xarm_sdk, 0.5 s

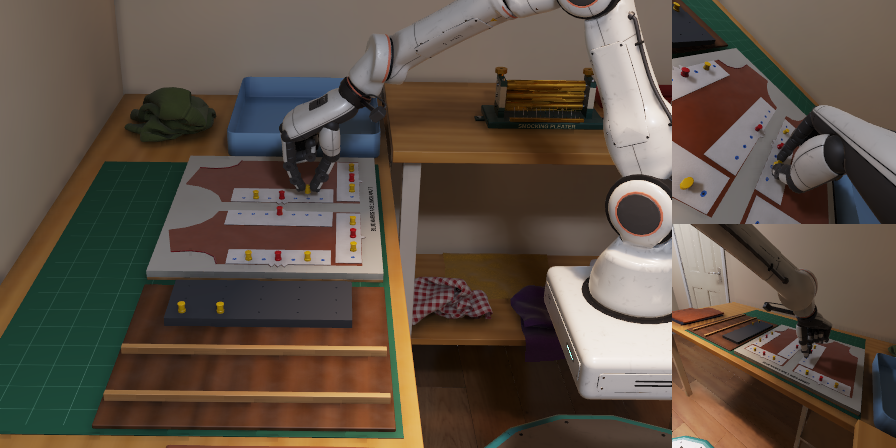R 617 -309 55, 4 -13 -99, 100 1 4, 0, tips 22 52 176, 23 79 178, 9 64 89, -14 61 79, -31 59 72. Base. Camera 562 1293 785, 0 -89 -46, -100 0 1
arm.set_servo_cartesian([617.3, -309.0, 55.5, 177.5, 7.4, 90.0])
arm.set_gripper_position(0)
arm.move_thumb(22.2, 52.4, 176.3)
arm.move_index(22.8, 79.3, 177.9)
arm.move_middle(9.5, 64.1, 88.8)
arm.move_ring(-14.1, 61.3, 79.2)
arm.move_little(-31.2, 59.4, 71.8)
base.move(0.0, 0.0, 0.0)

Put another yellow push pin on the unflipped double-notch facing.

arm.set_servo_cartesian([617.4, -309.6, 53.4, 177.6, 7.4, 90.0])
arm.move_thumb(22.8, 71.3, 169.5)
arm.move_index(26.0, 59.8, 170.2)
arm.move_middle(9.4, 63.6, 88.8)
arm.move_ring(-14.6, 61.0, 79.2)
arm.move_little(-30.5, 59.0, 72.3)
base.move(0.2, 0.0, 0.0)
